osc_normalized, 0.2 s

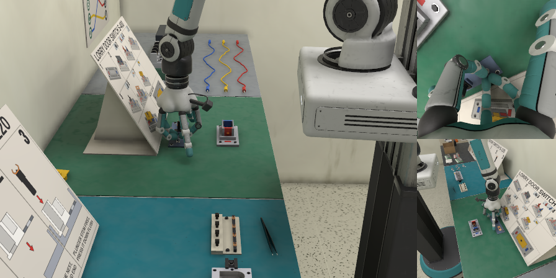R 461 -197 837, 0 0 -100, 99 11 0, 5, tips 0 -10 132, 108 -35 134, 7 9 133, -7 8 132, -108 -35 134. Camera 233 1071 1442, 10 -90 -43, -99 -12 1

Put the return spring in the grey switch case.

[-0.004, 0.000, 0.039, 0.000, 0.000, 0.000, 0.98, 0.000, 0.000, 0.000, -0.017, 0.004, 0.011, 0.000, 0.000, 0.000, 0.000, 0.000, 0.000, 0.008, -0.002, 0.007]
